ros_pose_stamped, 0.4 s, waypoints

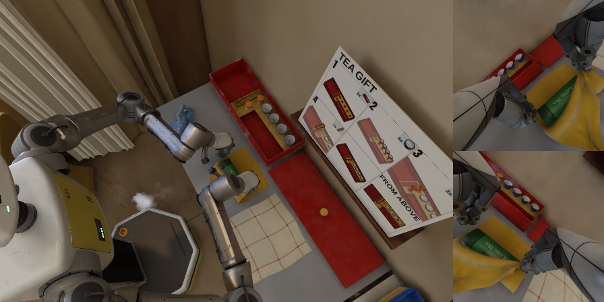R 597 -78 91, -13 -1 -99, 99 11 -13, 0, tips 18 46 136, 23 58 137, 6 55 137, -11 52 131. L 592 85 90, -14 1 -99, -99 10 14, 0, tips 17 -42 135, 25 -53 135, 6 -54 135, -11 -55 131. Base. Camera 448 -347 1169, 14 37 -92, 88 -48 -6
right_pose: {position: {x: 0.5970, y: -0.0783, z: 0.0910}, orientation: {x: -0.666, y: -0.743, z: 0.049, w: 0.045}}
right_gripper: {position: 0.0000}
right_thumb: {thumb_x: 0.0177, thumb_y: 0.0463, thumb_z: 0.1358}
right_index: {index_x: 0.0226, index_y: 0.0579, index_z: 0.1367}
right_middle: {middle_x: 0.0061, middle_y: 0.0549, middle_z: 0.1371}
right_ring: {ring_x: -0.0115, ring_y: 0.0516, ring_z: 0.1313}
left_pose: {position: {x: 0.5918, y: 0.0850, z: 0.0898}, orientation: {x: 0.670, y: -0.739, z: -0.050, w: 0.046}}
left_gripper: {position: 0.0000}
left_thumb: {thumb_x: 0.0171, thumb_y: -0.0425, thumb_z: 0.1350}
left_index: {index_x: 0.0251, index_y: -0.0528, index_z: 0.1352}
left_middle: {middle_x: 0.0063, middle_y: -0.0540, middle_z: 0.1353}
left_ring: {ring_x: -0.0110, ring_y: -0.0550, ring_z: 0.1311}
base: {forward: 0.0000, left: 0.0000, turn_left: 0.000}

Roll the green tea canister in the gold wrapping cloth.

right_pose: {position: {x: 0.5971, y: -0.0779, z: 0.0905}, orientation: {x: -0.666, y: -0.743, z: 0.049, w: 0.045}}
right_thumb: {thumb_x: 0.0207, thumb_y: 0.0722, thumb_z: 0.1255}
right_index: {index_x: 0.0214, index_y: 0.0408, index_z: 0.1305}
right_middle: {middle_x: 0.0062, middle_y: 0.0458, middle_z: 0.1319}
right_ring: {ring_x: -0.0115, ring_y: 0.0515, ring_z: 0.1313}
left_pose: {position: {x: 0.5758, y: 0.0767, z: 0.0898}, orientation: {x: 0.670, y: -0.739, z: -0.048, w: 0.045}}
left_gripper: {position: 0.0232}
left_thumb: {thumb_x: 0.0143, thumb_y: -0.0264, thumb_z: 0.1345}
left_index: {index_x: 0.0256, index_y: -0.0695, index_z: 0.1354}
left_middle: {middle_x: 0.0063, middle_y: -0.0698, middle_z: 0.1353}
left_ring: {ring_x: -0.0110, ring_y: -0.0719, ring_z: 0.1314}
base: {forward: -0.0005, left: -0.0007, turn_left: 0.000}
